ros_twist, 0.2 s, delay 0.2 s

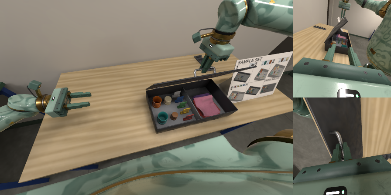R 412 -355 313, -4 0 -100, 100 -2 -4, 10. L 404 170 265, -3 -99 -11, -100 2 1, 40. Base. Head -14 55. Camera 123 -17 604, 56 -14 -82, -24 -97 0

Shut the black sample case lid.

right_twist: {linear: {x: -0.070, y: 0.001, z: -0.042}, angular: {x: 0.00, y: 0.00, z: 0.00}}
right_gripper: {position: 0.007}
left_twist: {linear: {x: 0.000, y: 0.000, z: 0.000}, angular: {x: 0.00, y: 0.00, z: 0.00}}
left_gripper: {position: 0.040}
cmd_vel: {linear: {x: 0.000, y: 0.000}, angular: {z: 0.00}}
head: {pan: 0.00, tilt: 0.00}
